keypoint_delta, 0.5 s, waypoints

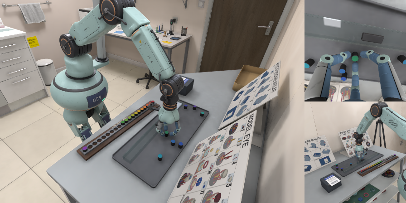R 82 574 560, 0 100 1, 82 0 58, 29, tips 0 -21 147, 20 12 147, -20 12 146. Base. Camera 604, 1 58 81, 100 -2 0

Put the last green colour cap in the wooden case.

R499502499523500516479500485t500511500i493495500m507496500 B500500500
